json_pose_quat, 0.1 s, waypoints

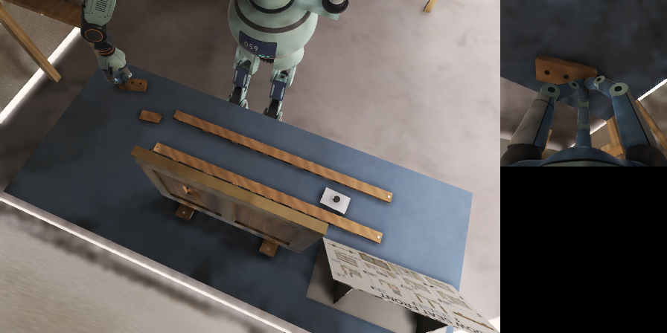R 345 -443 45, -1 -1 -100, 6 -100 0, 2, tips 0 -7 146, 10 5 146, -8 4 146. Base. Camera 874 277 1026, -36 -12 -92, -39 92 3
{"arm": {"position": [0.345, -0.443, 0.045], "rotation": [0.002, 1.000, 0.028, -0.003], "gripper": 0.002, "thumb": [0.000, -0.007, 0.146], "index": [0.010, 0.005, 0.146], "middle": [-0.008, 0.004, 0.146]}, "base": [0.000, 0.000, 0.000]}

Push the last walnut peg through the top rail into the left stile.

{"arm": {"position": [0.345, -0.441, 0.062], "rotation": [0.007, 0.999, 0.031, -0.003], "gripper": 0.003, "thumb": [0.000, 0.007, 0.138], "index": [-0.009, -0.005, 0.134], "middle": [0.010, -0.006, 0.133]}, "base": [0.001, 0.000, 0.000]}
